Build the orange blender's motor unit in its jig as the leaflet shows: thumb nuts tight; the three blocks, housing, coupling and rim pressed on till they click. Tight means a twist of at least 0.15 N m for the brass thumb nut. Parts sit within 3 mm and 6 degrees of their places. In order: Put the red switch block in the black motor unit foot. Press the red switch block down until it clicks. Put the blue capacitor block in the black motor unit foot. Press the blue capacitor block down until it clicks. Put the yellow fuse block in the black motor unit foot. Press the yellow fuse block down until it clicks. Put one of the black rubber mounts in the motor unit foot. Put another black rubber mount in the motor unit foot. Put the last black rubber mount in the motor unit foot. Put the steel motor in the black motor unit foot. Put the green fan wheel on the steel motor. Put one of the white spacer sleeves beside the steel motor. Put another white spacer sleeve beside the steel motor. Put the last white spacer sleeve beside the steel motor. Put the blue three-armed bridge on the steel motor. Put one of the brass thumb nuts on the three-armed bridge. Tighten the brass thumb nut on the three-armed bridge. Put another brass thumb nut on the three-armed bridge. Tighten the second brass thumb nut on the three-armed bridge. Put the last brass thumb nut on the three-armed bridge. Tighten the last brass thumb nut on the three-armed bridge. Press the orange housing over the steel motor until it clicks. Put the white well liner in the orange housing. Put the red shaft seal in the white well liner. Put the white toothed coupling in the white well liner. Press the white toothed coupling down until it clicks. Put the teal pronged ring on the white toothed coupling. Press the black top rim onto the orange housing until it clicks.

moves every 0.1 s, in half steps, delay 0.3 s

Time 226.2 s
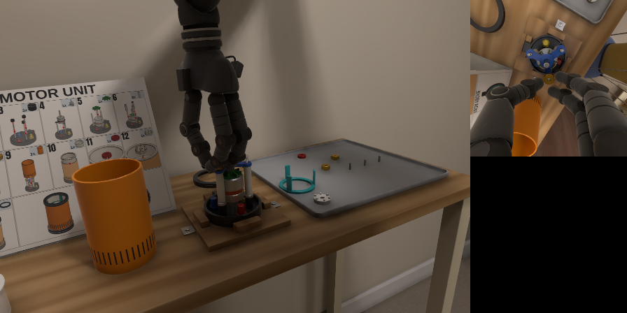C518 R487539373500600500579500438014t500479676i515521678m485510675e541404453

Rt500510496i500492497m500493498
R500496497500508500500t500519491i500485493m500485494
R497498498500532500500t500519491i500485493m500485494
R497498498500562500500t500518492i500483494m500489496e506514505
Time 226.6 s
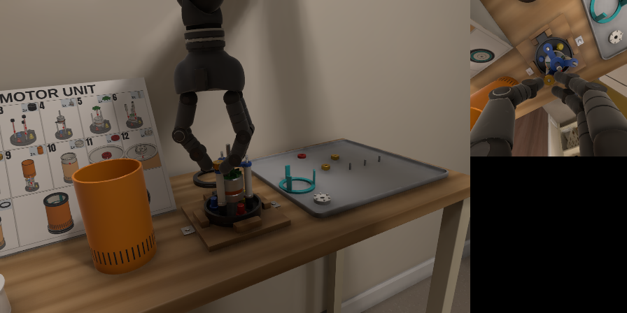C518 R489539373500600500599500487015t500480677i515518679m485516678e540402452

R497496498500586500500t500518491i500480492m500494497
R497496498502594501500t500518492i500481492m500497499
R498498499502596501500t500516493i500481492m500499500e513520509
R497498500500596500500t500514494i500482493m500501501
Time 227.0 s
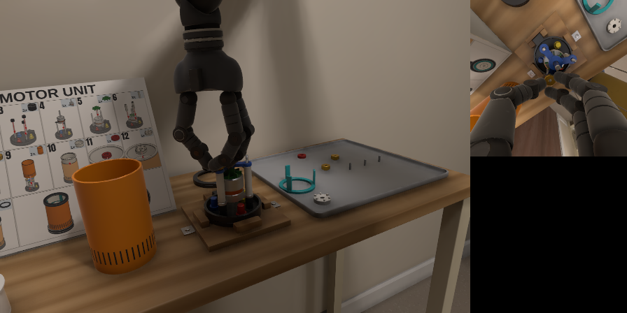C518 R488540373500600500593500463003t500485675i515518678m485502672e540403452

R497498500500596500500t500513495i500483494
R498498499500592500500i500485495m500502501e513520507
R498498499503586500500t500512495m500503501
R498496499503568500500t500506498i500492498m500501501
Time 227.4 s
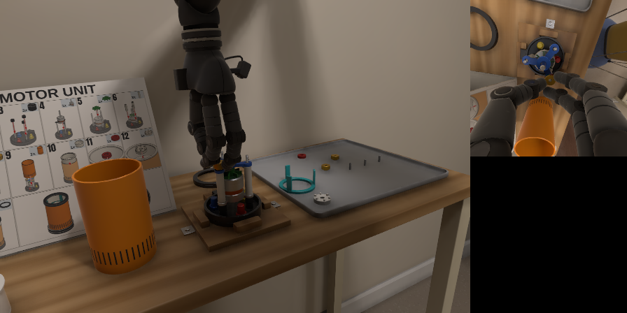C518 R487539374500600500545500411002t500485675i515518678m485500672e543407454

R498496496500538500500t500501500i500500499m500499500
R498498496500508500500t500499500i500502500m500500499
R499498494500486500500t500498499i500503499m500502499
R500498493500460500500i500503500m500503500
